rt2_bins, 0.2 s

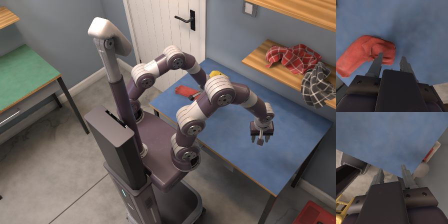R 378 -362 952, 14 1 -99, 63 -78 8, 50. L 477 36 814, 16 5 -99, -59 -80 -14, 50. Base. Camera -384 -659 2066, 41 51 -76, 70 -71 -9

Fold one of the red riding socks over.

0 128 128 128 128 128 128 120 129 130 120 130 129 133 118 128 128 128
